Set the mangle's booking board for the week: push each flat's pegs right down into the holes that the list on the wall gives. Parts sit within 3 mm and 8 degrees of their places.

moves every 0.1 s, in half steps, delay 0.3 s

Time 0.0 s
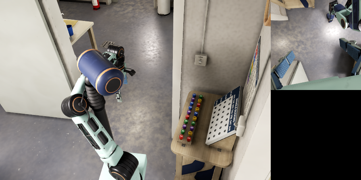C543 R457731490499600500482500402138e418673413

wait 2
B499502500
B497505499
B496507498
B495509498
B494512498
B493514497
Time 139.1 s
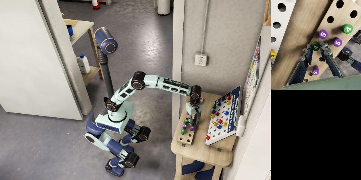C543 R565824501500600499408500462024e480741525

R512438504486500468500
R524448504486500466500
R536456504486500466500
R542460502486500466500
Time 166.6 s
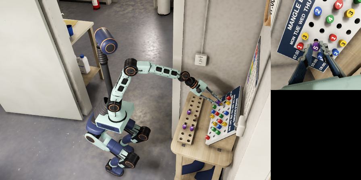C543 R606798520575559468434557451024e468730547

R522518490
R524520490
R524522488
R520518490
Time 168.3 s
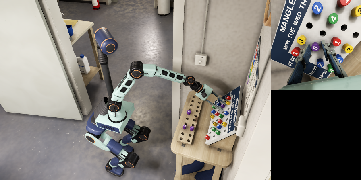C543 R613804516575558468434557450043e477735545

R470474512504500506500
R450468516506500514500
R436480518510500526500
R430496516512500532500
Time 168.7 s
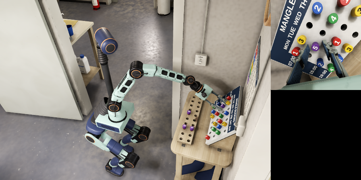C543 R613803517574559468434557451045e476735545

R430506514514500534500
R430514512514500536500
R428520510514500536500
R430520510514500534500
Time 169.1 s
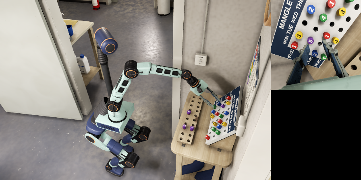C543 R600799520564572473425549454045e468731541

R430520510516500536500
R432522510516500536500
R430524510514500536500
R434528508514500534500
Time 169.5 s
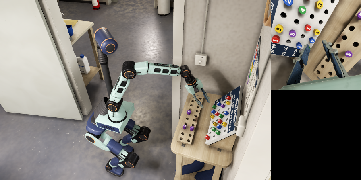C543 R584802523544588481415533459045e466730539

R436538506514500534500
R450546504514500532500e530518476
R470550502510500528500e538524474
R486542500506500518500
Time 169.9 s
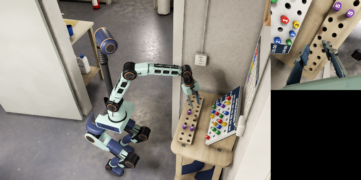C543 R569806525520598491409515461045e467731537

R496522502504500508500
hold
hold
hold
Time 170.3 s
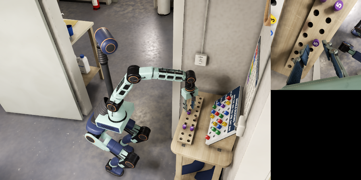C543 R562816526501600499408500462045e473734532

R502520498
R502540498
R502540500
R500528500
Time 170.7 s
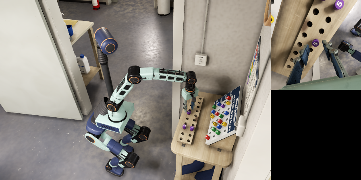C543 R562816526500600500408500462045e474735532

R500514500
hold
R500500500
hold
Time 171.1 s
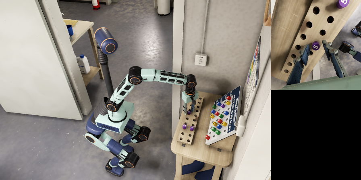C543 R562824526500600500408500462045e475736531

R500500500500500500460
R500500500500500500460
R500500500500500500460
R500500500500500500467
hold
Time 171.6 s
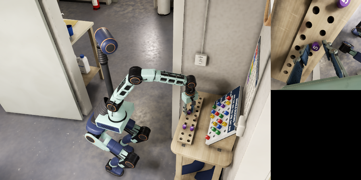C543 R562824526500600500408500462043e475736531

hold
R500494500
R500470500498500498500
R500442500498500494500
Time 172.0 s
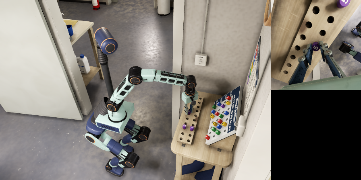C543 R562824526500600500408500462024e475736531

R504422498492500484500
R516416494488500472500
R534422488486500466500
R550438478486500466500
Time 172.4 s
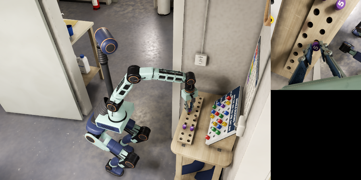C543 R562816526504600498408503462024e473734533

R560448474486500466500
R564452472484500464500
R566454474484500464500
R564456474484500464500
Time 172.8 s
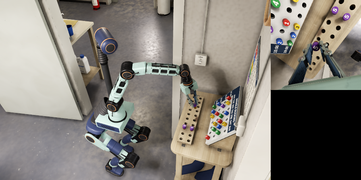C543 R571801522528595488411521461024e463729537

R566458472486500464500
R566460472486500464500
R570466470484500464500
R572476470486500466500
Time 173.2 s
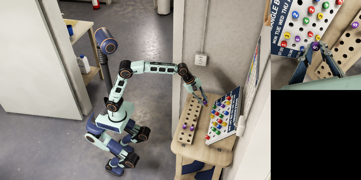C543 R585791516552583477419539457024e461728539

R564498474488500472500
R550514478490500478500
R528514488
hold
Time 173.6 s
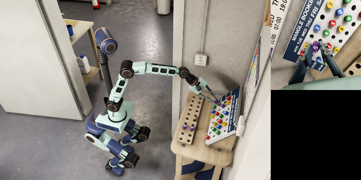C543 R601785510570565470430553452024e463728539

R500500500500500498500
hold
hold
R514514494
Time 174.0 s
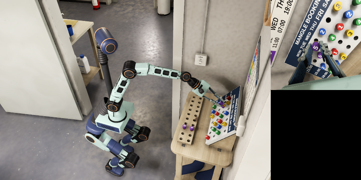C543 R606786508575558468434557450024e467730540

R528526488502500500500
R532528488
R524518490
R522516490
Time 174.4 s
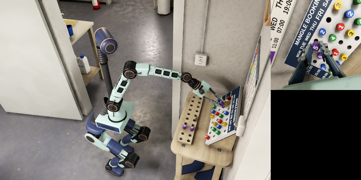C543 R608789507575558468434557450024e468730540

R522518490
R524522488
R526524488
R520520490
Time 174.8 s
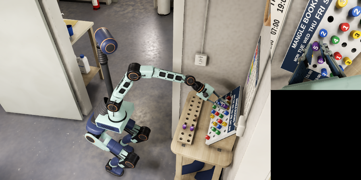C543 R613792505575558468435557450024e474734538

R512512494
R506508496
R500504500
R498502500
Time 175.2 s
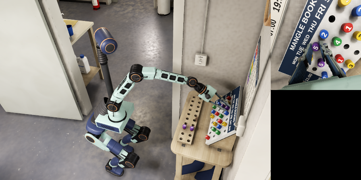C543 R616795504575558468435557450024e477736537

hold
hold
R500502500500500500521
hold
hold
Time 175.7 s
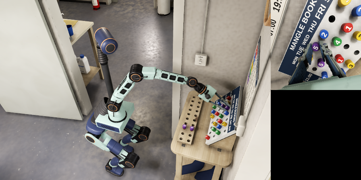C543 R616795504575558468435557450024e477736537

hold
R500500500
hold
R488490504500500504500
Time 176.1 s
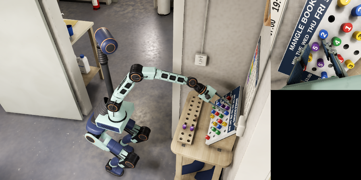C543 R615795504575558468435557450045e477736537

R466476512502500508500
R444472510506500514500
R428486500512500526500
R422506488514500534500
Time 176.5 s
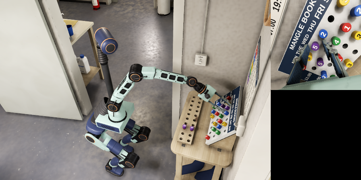C543 R614794504574559468434556451045e476735537

R422520480514500534500e482496468
R426530476514500534500
R426532472514500536500
R426534476516500536500
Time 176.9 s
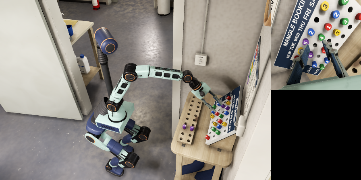C543 R598792504561575474424547455045e468731534

R426534472516500536500
R426534472514500536500
R428536472514500536500
R430542472514500534500
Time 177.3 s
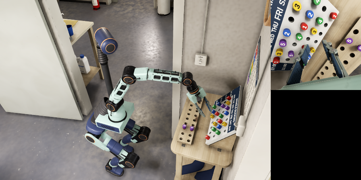C543 R582798498540590483414531459045e467732529

R434550472514500536500
R448554478514500532500
R470556486510502526500
R486542492506502516500
